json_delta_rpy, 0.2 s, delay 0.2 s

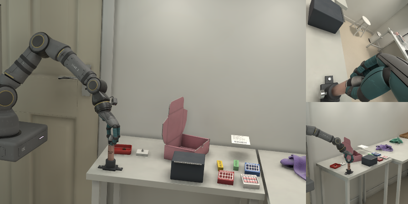R 550 -58 870, 0 1 -100, 75 -66 -1, 16, tips 12 24 104, 18 52 105, 3 53 104. Camera 1025 -1621 1428, -20 95 -24, 97 22 6

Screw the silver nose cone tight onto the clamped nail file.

{"arm": {"position": {"x": 0.5, "y": 0.2, "z": 0.2}, "rotation": {"roll": 0.0, "pitch": 0.3, "yaw": -21.3}, "grip": 0.01}}
